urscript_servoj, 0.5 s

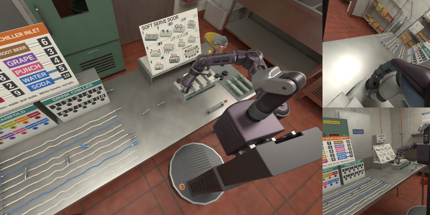R joints 94 20 -99 96 120 -55 -49, 410 82 926, 0 0 -100, -41 91 0, 25, tips 14 20 105, 20 58 106, 5 57 106, -8 34 55, -18 33 50. Torso joints 613. Base. Camera -108 435 1703, 48 -18 -86, -29 -96 4
servoj([1.6352, 0.3563, -1.7256, 1.6832, 2.0942, -0.9632, -0.8591])
rq_move(176)
set_thumb([0.014, 0.020, 0.105])
set_index([0.020, 0.058, 0.106])
set_middle([0.005, 0.057, 0.106])
set_ring([-0.008, 0.034, 0.055])
set_little([-0.018, 0.033, 0.050])
set_torso([0.613])
set_base([0.000, 0.000, 0.0000])

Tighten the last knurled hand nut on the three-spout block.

servoj([1.6080, 0.3268, -1.6925, 1.6254, 2.1325, -1.0549, -0.9899])
rq_move(231)
set_thumb([0.015, 0.050, 0.092])
set_index([0.018, 0.044, 0.100])
set_middle([0.005, 0.044, 0.099])
set_ring([-0.008, 0.034, 0.052])
set_little([-0.017, 0.033, 0.047])
set_base([0.000, 0.000, -0.0004])
